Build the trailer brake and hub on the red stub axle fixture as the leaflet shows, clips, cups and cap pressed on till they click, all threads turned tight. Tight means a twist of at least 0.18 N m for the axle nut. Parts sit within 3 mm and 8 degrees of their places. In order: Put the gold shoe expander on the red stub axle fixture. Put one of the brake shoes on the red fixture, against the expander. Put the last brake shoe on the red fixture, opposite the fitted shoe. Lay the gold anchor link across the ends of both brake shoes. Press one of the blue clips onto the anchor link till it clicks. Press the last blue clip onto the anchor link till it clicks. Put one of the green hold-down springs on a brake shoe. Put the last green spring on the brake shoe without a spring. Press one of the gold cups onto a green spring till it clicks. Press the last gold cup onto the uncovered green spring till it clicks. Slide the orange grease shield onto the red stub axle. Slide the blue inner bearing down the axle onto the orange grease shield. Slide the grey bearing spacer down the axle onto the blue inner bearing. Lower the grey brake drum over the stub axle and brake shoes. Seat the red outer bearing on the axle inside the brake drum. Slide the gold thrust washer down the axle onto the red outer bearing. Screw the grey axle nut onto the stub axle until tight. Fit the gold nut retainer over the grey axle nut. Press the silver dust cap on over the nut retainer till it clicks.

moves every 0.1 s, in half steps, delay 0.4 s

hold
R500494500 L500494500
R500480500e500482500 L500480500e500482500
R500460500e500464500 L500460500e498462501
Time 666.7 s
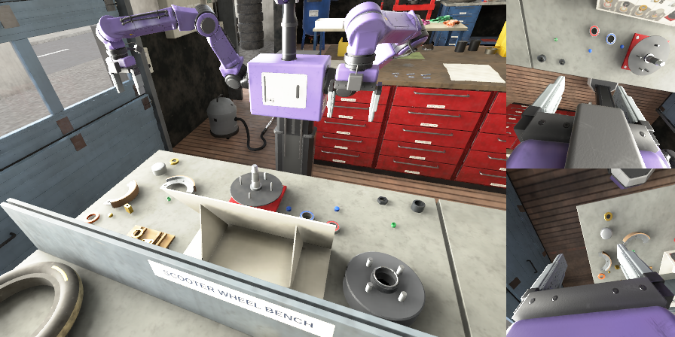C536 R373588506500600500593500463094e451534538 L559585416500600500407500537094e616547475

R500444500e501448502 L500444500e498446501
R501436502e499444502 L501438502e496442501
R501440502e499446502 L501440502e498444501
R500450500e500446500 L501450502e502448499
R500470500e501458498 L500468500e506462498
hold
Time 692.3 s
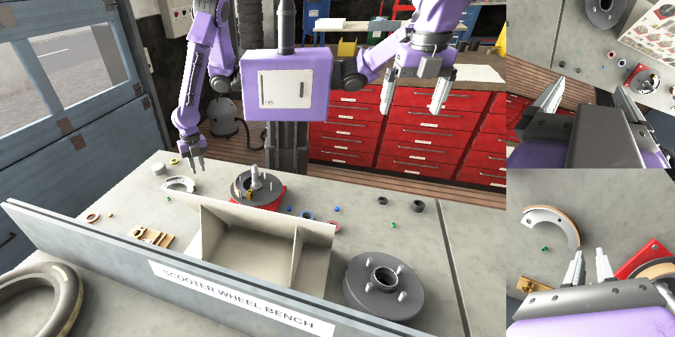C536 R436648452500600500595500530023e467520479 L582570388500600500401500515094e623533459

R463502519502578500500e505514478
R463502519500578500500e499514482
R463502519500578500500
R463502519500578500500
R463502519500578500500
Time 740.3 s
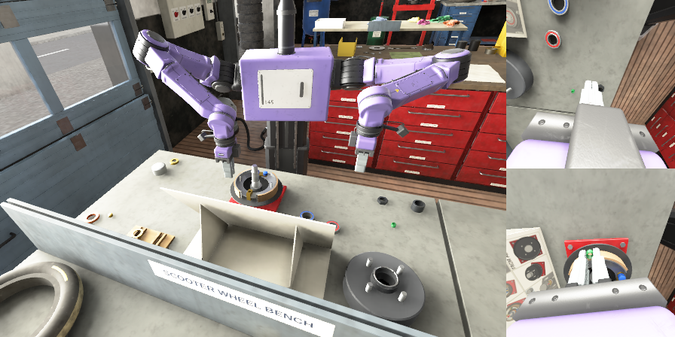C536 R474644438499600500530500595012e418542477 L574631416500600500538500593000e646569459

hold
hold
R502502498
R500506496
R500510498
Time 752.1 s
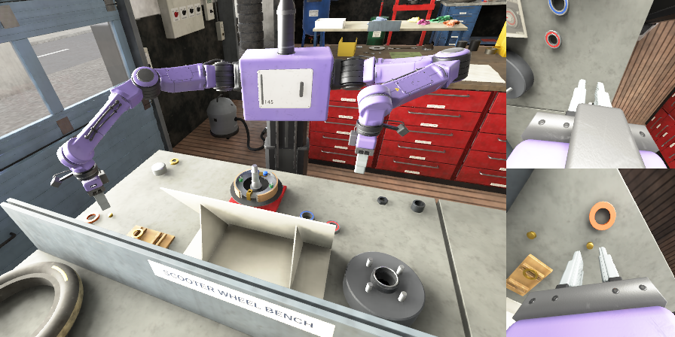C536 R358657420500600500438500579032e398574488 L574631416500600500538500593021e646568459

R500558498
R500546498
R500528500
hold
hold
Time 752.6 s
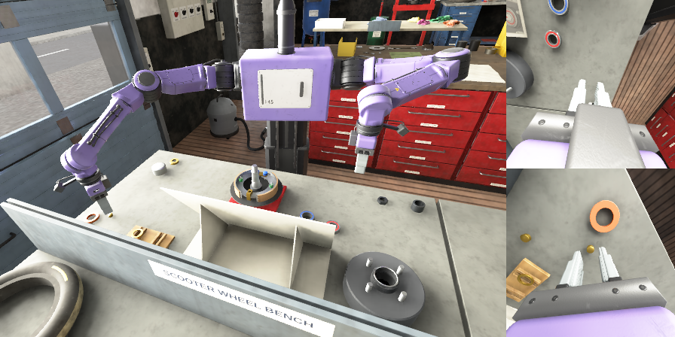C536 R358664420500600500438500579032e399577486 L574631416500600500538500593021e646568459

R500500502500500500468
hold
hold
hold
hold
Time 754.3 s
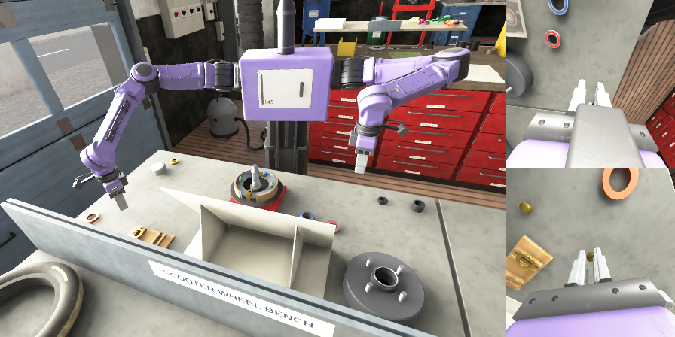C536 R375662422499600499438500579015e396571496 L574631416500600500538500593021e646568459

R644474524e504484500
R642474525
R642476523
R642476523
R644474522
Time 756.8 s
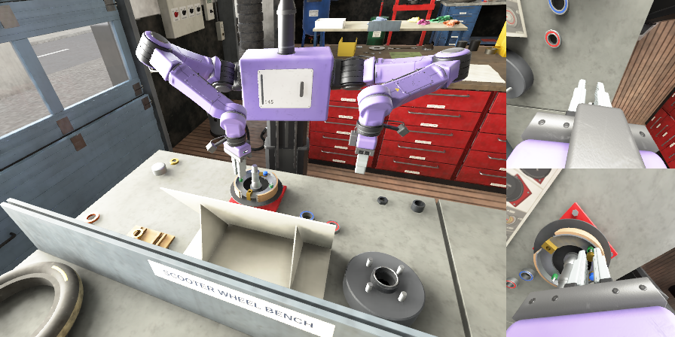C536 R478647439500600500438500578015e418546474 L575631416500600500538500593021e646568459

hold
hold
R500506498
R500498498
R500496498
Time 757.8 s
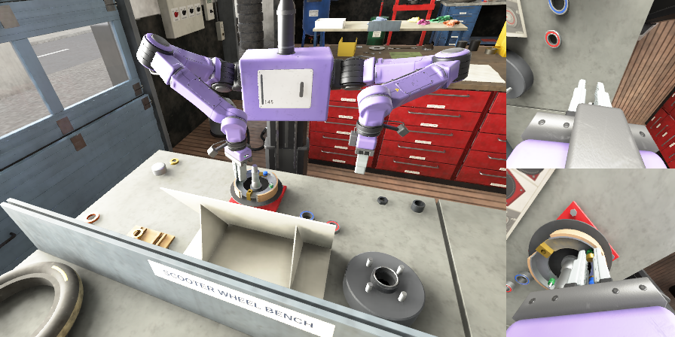C536 R478650439500600500438500579015e419546473 L574631416500600500538500593021e646568459

R500500498500500500510
R500500498500500500509
hold
hold
R500498500
R498490500
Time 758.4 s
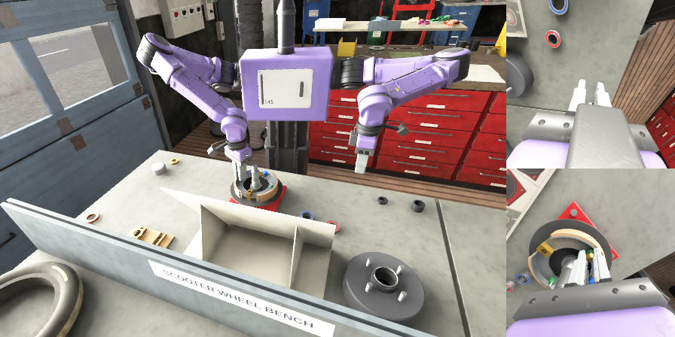C536 R478649439500600500438500579024e419546473 L574631416500600500538500593021e646568459

R500480500
R500474500
R502472502e493494515
R500480502
hold
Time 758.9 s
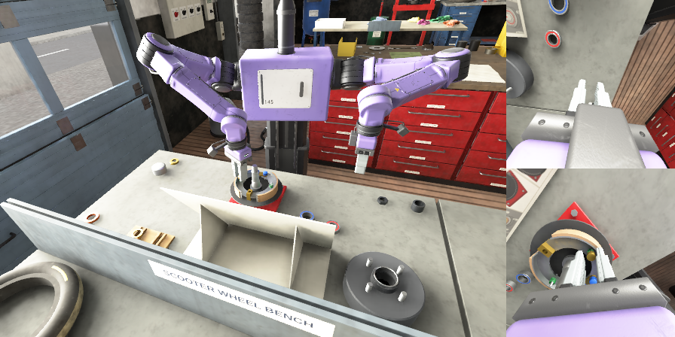C536 R478648438500600500438500579024e418546474 L574631416500600500538500593021e646568459

hold
R500500500500500500476
hold
hold
hold
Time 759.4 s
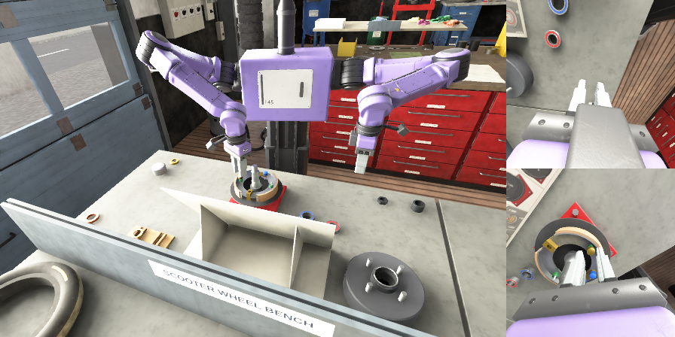C536 R478644439500600500438500579024e417545476 L574631416500600500538500593021e646568459

hold
R500506500
R500510500
R500516500
R500520500
R500522500
R500522500
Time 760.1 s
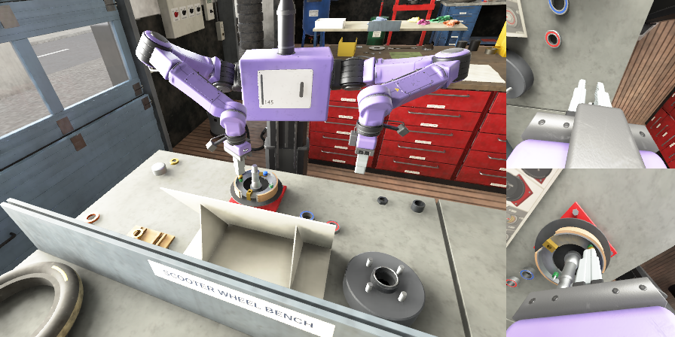C536 R478644439500600500438500579000e418545476 L574631416500600500538500593021e646568459

R500522502
R498526502
R498526502
R500526502
hold
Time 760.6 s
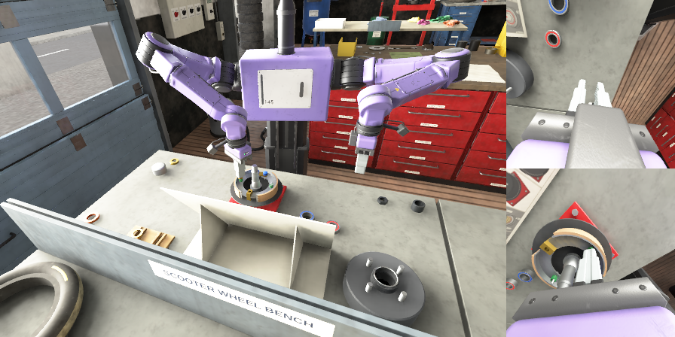C536 R478647439500600500438500579000e418546474 L574631417500600500538500593021e646568459

hold
hold
R500510502
R498496500
R494484498
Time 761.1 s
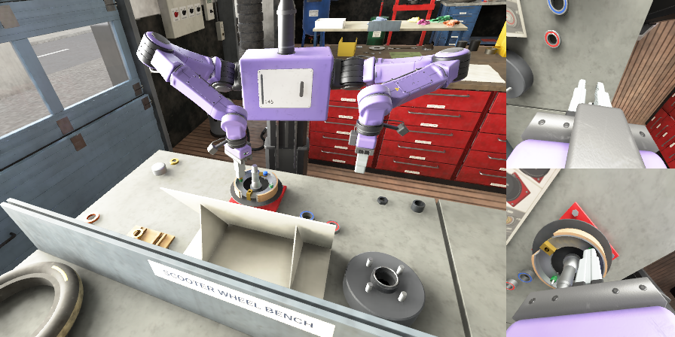C536 R478647438500600499438501579000e419546474 L574631417500600500538500593021e646568459

R484476493
R451480479498504502500e470504530
R418492465496508504526e458514537
R388506449495512508500e453524539
R376512442495512508500
R372514440493512511500
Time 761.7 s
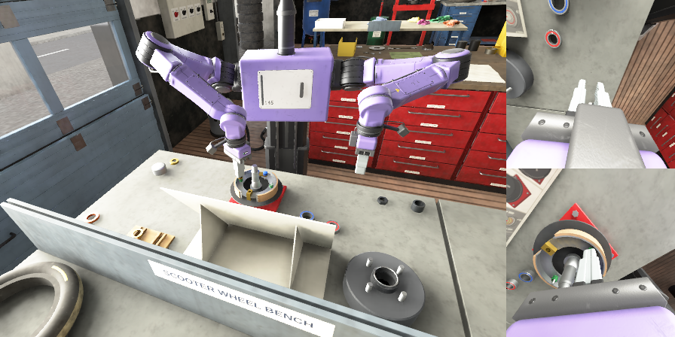C536 R478646438500600500438500579000e418545476 L575631416500600500538500593021e646568459

R372512440493512511500
R372510442493512511500
R372510442495512510500e475528518
R370512443495512510500
R370514441495512510500
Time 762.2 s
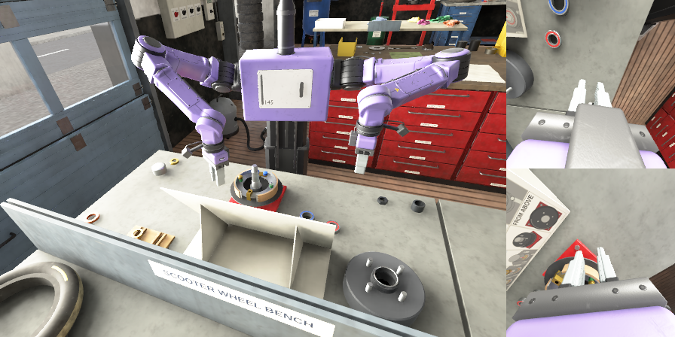C536 R457646428496600497444500583026e409550483 L574631416500600500538500593021e646568459

R370514441495512510500
R372512440495512510500
R372510440495512510500e497526486
R372510440495512510500
R370510441495512510500
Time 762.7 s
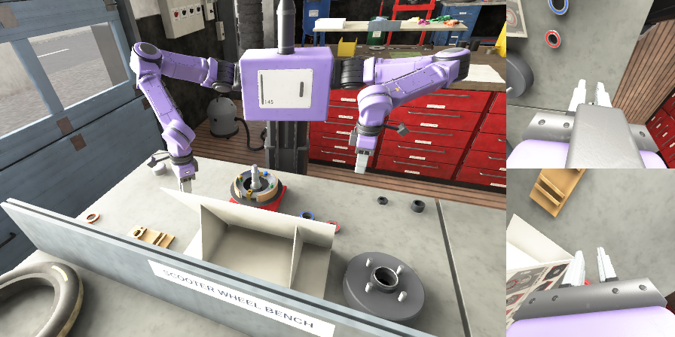C536 R430649417489599494451500587026e404555487 L574631416500600500538500593021e646568459

R370512441495512510500
R372510440495510510500
R374510440495510510500
R376510442495512512500
R384512446495512510500
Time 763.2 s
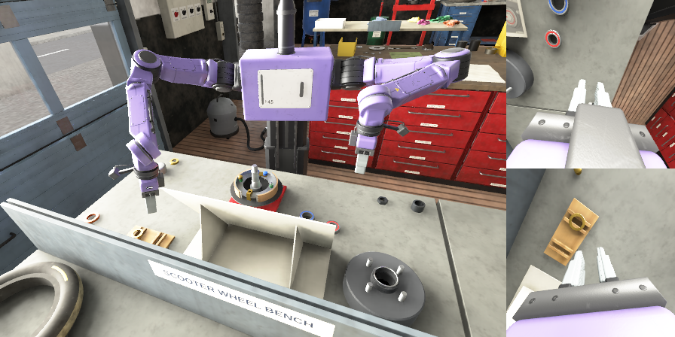C536 R403651405482598493459499591026e404560483 L574631416500600500538500593021e646568459

R413520458495508508500
R446528474
R477524486
hold
hold
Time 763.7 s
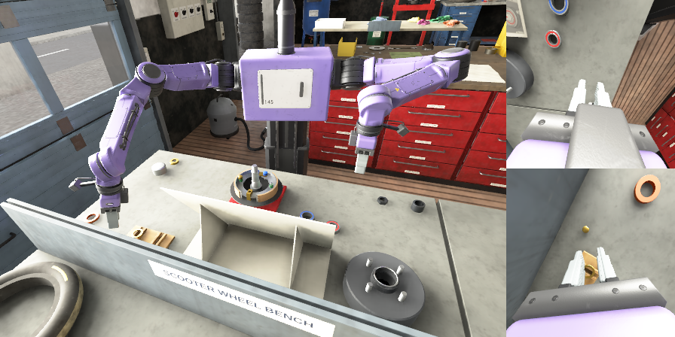C536 R376654393474596492467499594026e408569473 L574631416500600500538500593021e646568459

hold
hold
R498514498
R494528496
R490548495
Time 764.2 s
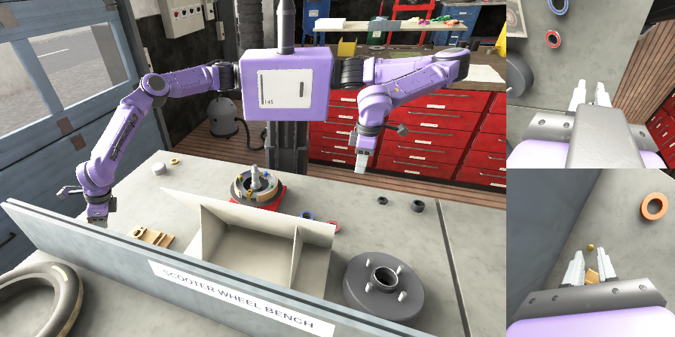C536 R369657389472596491468500595026e411575468 L574631416500600500538500593021e646568459

R487556493
R487554493
R488544495
R492526497
hold
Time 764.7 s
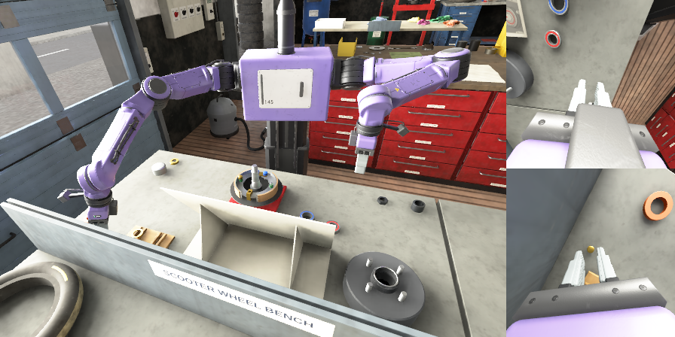C536 R368661389472596491469500595026e412578467 L574631416500600500538500593021e646568459

hold
R500498500500500500474
hold
hold
hold
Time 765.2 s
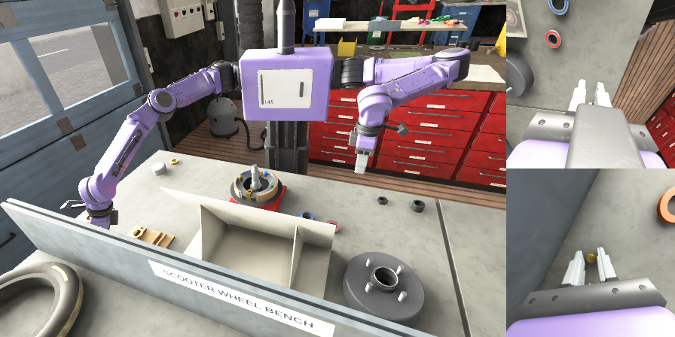C536 R366670388472596491468500595026e416586464 L574631416500600500538500593021e646568459

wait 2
R506486502
R516472503500498500500
R541458509500488500500e464436538
R567458520500474500500
R598458528500462500500
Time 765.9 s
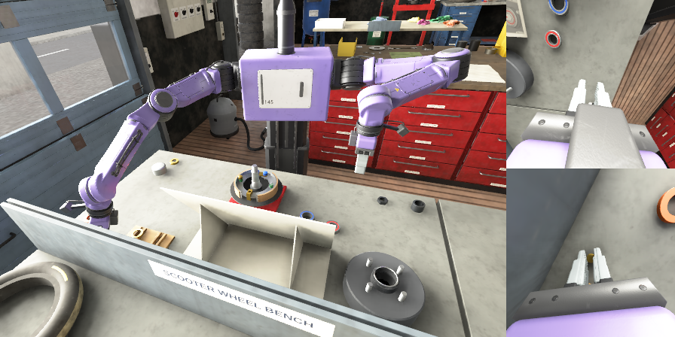C536 R366669388472596491468500595015e415586464 L574631416500600500538500593021e646568459

R618462532500452500500
R629464535502448498500
R633466535502446498500e472452560
R633466535502446498500e477464552
R633466535500446500500e481472545
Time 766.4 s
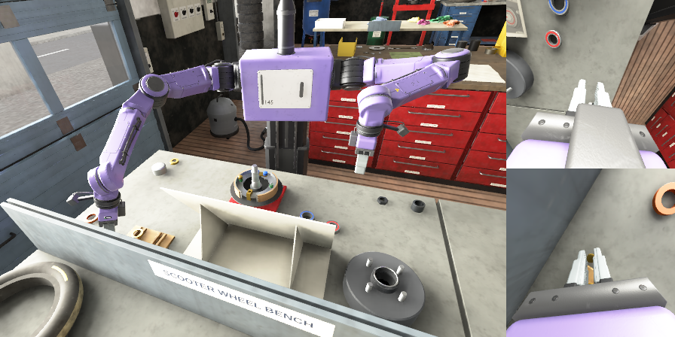C536 R376662390473595487458500591015e409574471 L574631416500600500538500593021e646568459

R633464535502446500500e488474535
R635464535502446500500e492478529
R635464535502444498500
R635466535500444498500
R633466535500446498500
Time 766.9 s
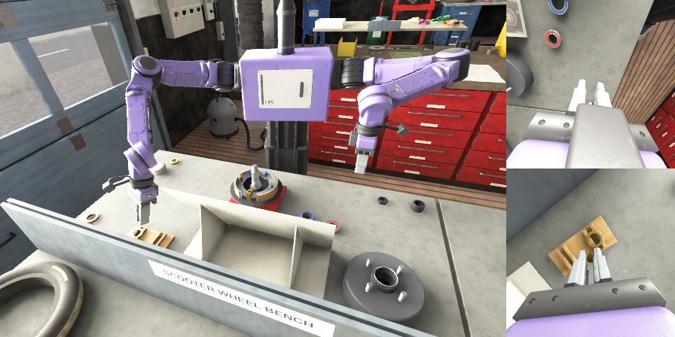C536 R405654398480595477425500566015e403562484 L574631416500600500538500593021e646568459

R633466537502446500500
R633466537502446500500e512480493
R633466537502444500500e513482487
R633466537500446500500e517482483
R633464537500446498500e522478476
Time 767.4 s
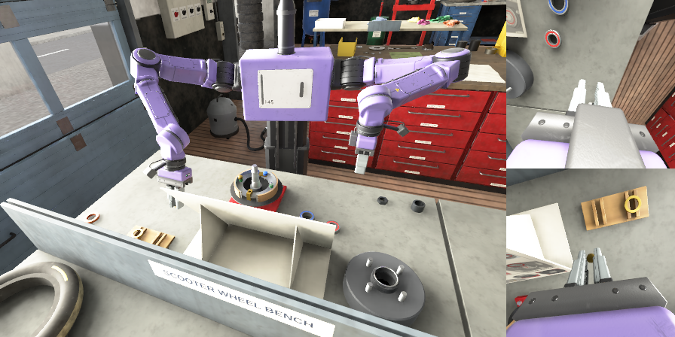C536 R431647405490595472406500535015e402558488 L574631416500600500538500593021e646568459

R633466537500446498500e530476470
R635464537502446498500e534474466
R635466537502446500500e541474459
R635464537500446500500e545476457
R633464537500446500500
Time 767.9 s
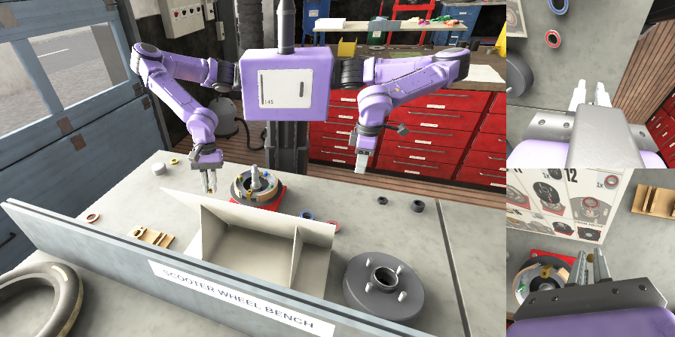C536 R458640412500596470400499497015e406554485 L574631416500600500538500593021e646568459

R631468539500446498500
R619480536502444498500
R600500531502442498500
R570540521502446498500
R541578513500452498500e513556453
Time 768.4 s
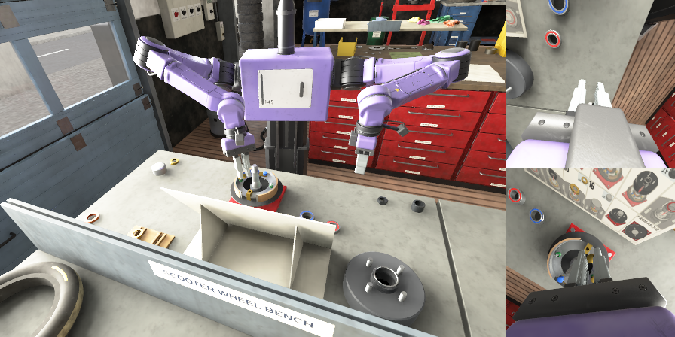C536 R486633420511596473409499459015e415548477 L574631416500600500538500593021e646568459

R518586505500466498500e503558462
R506570502500480498500e498546474
R500540500
hold
hold
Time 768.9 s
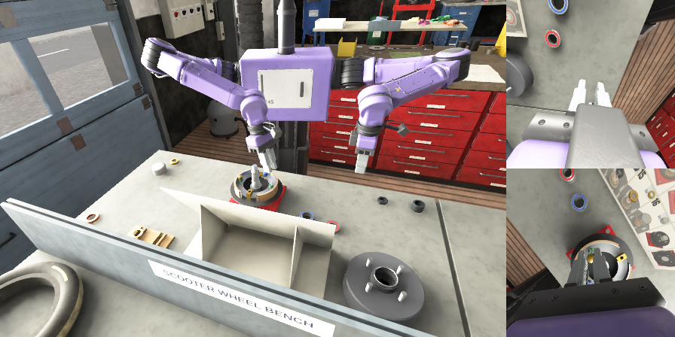C536 R506635426521596480432500427015e423550467 L575631416500600500538500593021e646568459

R500500500
hold
hold
R498502502
R498506504
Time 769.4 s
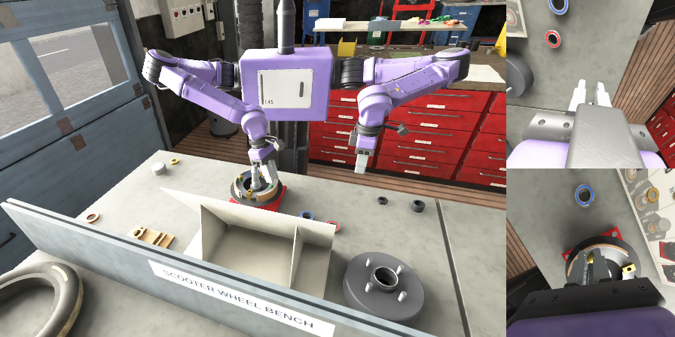C536 R506645427523596482438500421015e423556464 L574631416500600500538500593021e646568459

R498512506
R498516504
R500520502
R502524498
R502526498
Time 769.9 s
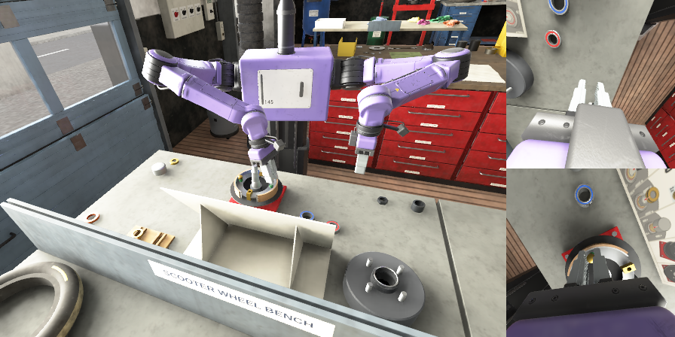C536 R506645427523596482438500421015e423556464 L574631416500600500538500593021e646568459

R502524498
R500522500
hold
R502520500502498502500
hold
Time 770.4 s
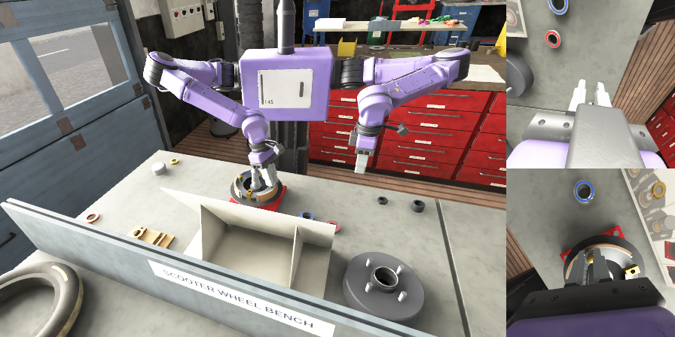C536 R506648427523596482438500421015e424557462 L574630417500600500538500593021e646568459

hold
R500514500502500500510
R500514500502500500509
hold
hold
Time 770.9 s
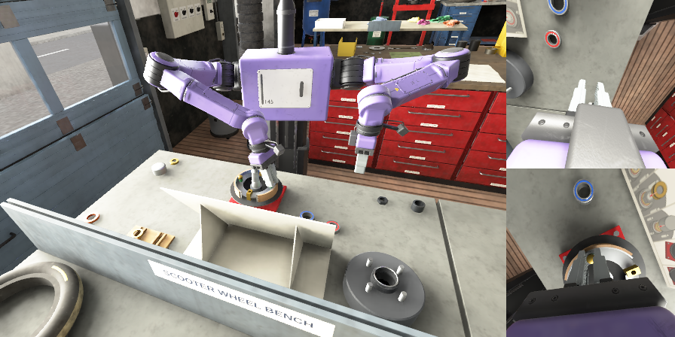C536 R506649427523596481439499421015e424558462 L574631417500600500538500593021e646568459

R502508500
R502494500
R500478500500500504500
R498466500507500512500
R496462502513500519500e528470494
R496474504522500529500e547472481
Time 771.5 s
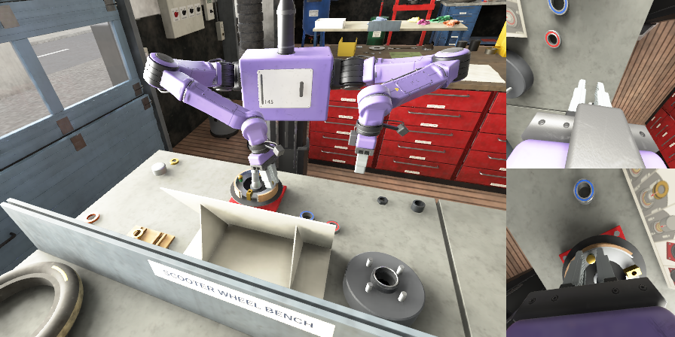C536 R506650427524595482439500421024e424558462 L574631417500600500538500593021e646568459

R496488504526500532500
R496498502524500530500
R498500502518500523500
hold
hold
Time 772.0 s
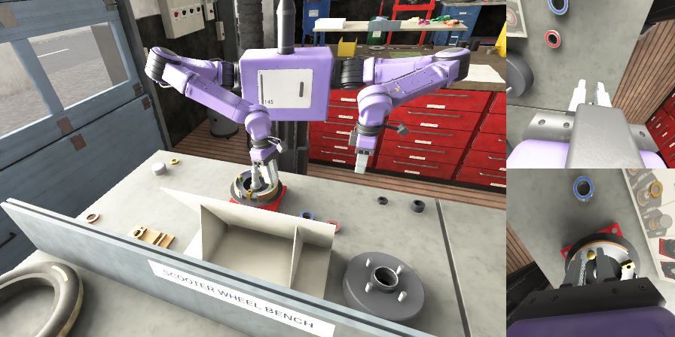C536 R506644427513599490439500421024e430553460 L574630417500600500538500593021e646568459

hold
R498502500500500500476
R500502500
hold
hold
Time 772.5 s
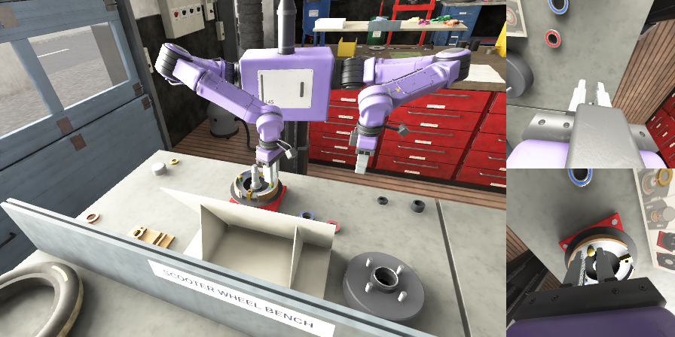C536 R505644428500600500439500421024e436551457 L575631416500600500538500593021e646568459

hold
R500504500
R500510500
R500516500
R500520500
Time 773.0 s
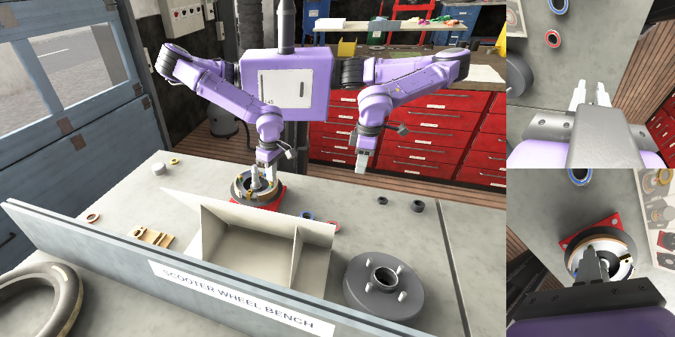C536 R505644428500600500439500421000e437551457 L575631416500600500538500593021e646568459

R498522500
R498522500
R498520500
R498524500
R498526500
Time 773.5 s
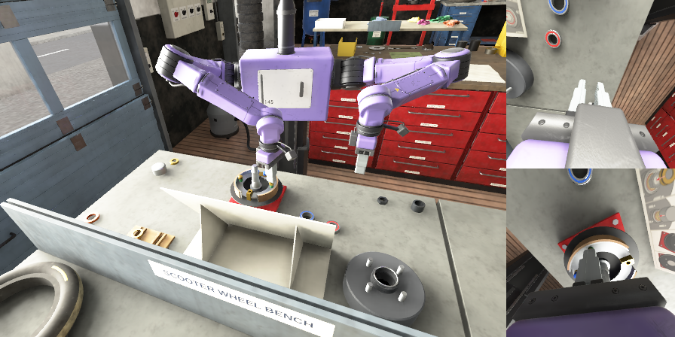C536 R505646428500600500439500421000e437552457 L574631416500600500538500593021e646568459

hold
hold
R498512500
R498496500
R498480500
R498460500502502500500
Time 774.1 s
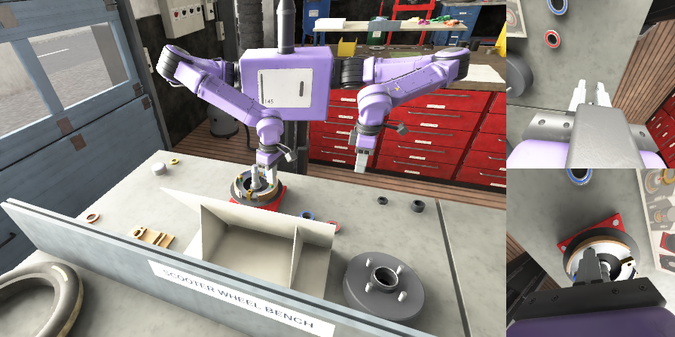C536 R505647428500600499439499421000e437553456 L574630417500600500538500593021e646568459

R496426502500508500500e486466525
R488402505500516500500e478454538
R456404509500526500500e455454553
R421424513500532500500e430462569
R387452518500532500500
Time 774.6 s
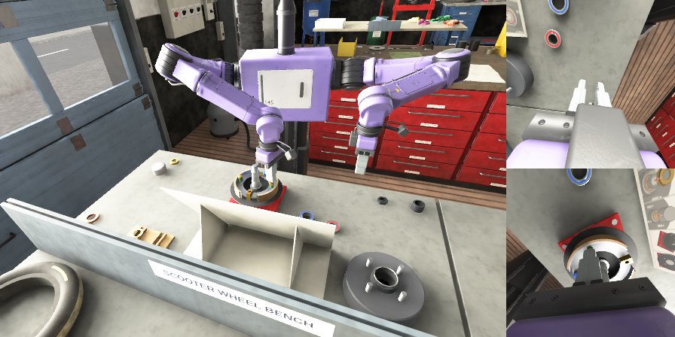C536 R505642428500600500438500422000e436550458 L574631416500600500538500593021e646568459

R369472521500530500500
R361482523502528500500
R361486523502526502500
R363486523502526502500
R365490521500526502500e419542602
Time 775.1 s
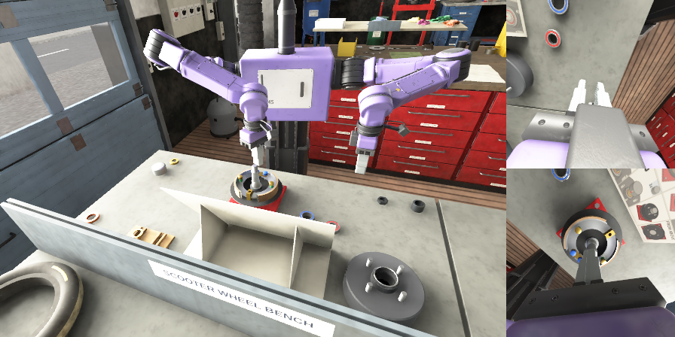C536 R492628430500600499425500434000e426543469 L575631416500600500538500593021e646568459

R373502521500530502500e428552593
R387518520500530502500
R421532513502524502500
R456540507502516502500
R484532503
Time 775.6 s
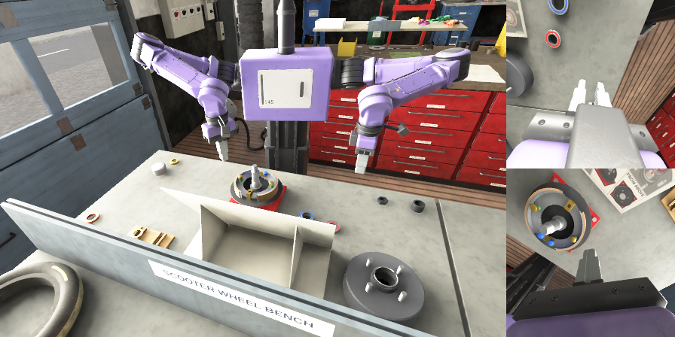C536 R461624435501600499413500452000e404550493 L575631416500600500538500593021e646568459

hold
hold
hold
hold
hold
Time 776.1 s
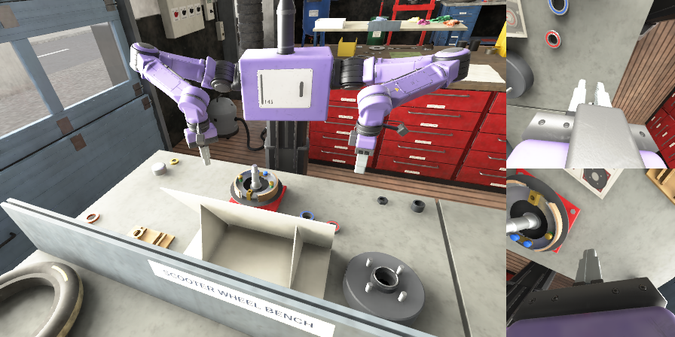C536 R451630436500600500407500462000e399556499 L574631416500600500538500593021e646568459

B501500499
B510500495
B525500486
B540499474
B545498464
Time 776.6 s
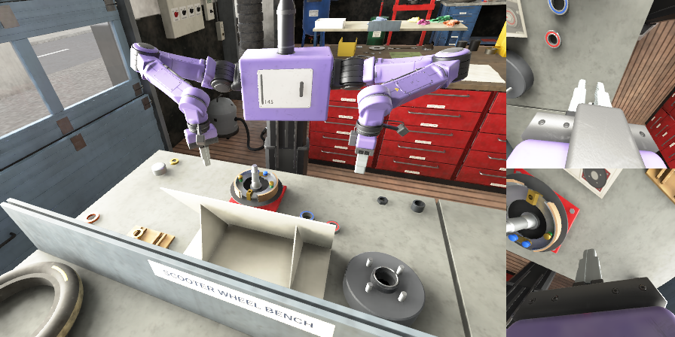C536 R451631437500600500407500462000e399556499 L574631416500600500538500593021e646568459

B539498468
L494500499 B523499479
hold
L507492521
hold
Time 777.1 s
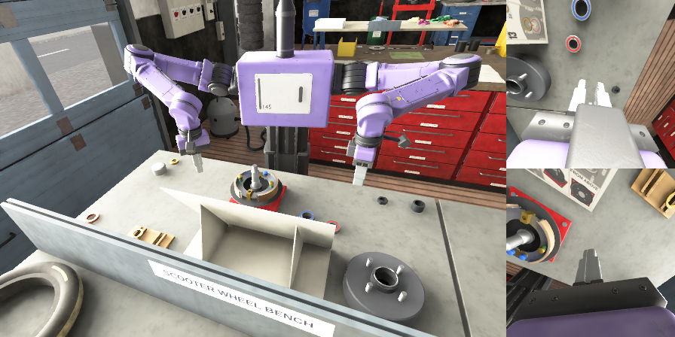C536 R443631423500600501406500467000e395556490 L565631396500600501543499590021e640568436

hold
hold
L496506486
hold
hold
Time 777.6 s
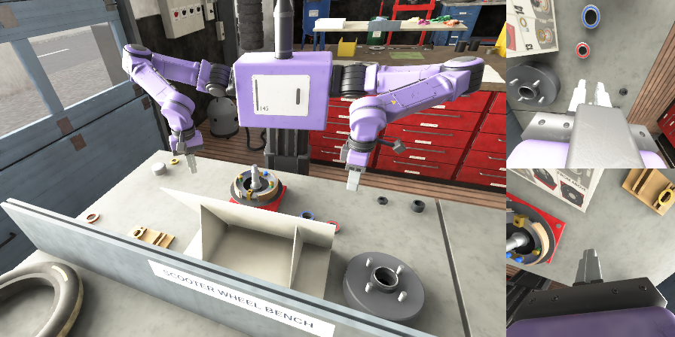C536 R442630426500600499405500469000e394556491 L563630397500600499545501589021e637568432

hold
hold
hold
hold
R486504500500504500540
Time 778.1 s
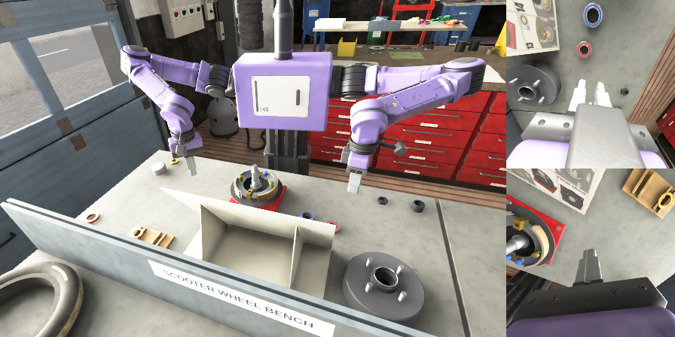C536 R441630424500600500405500469000e394556490 L563631395500600500544500590021e638568432

R468506501500512500540
R435514497500524500540
R406520493500534500530
R384528492500540500500
R372530494500544500500
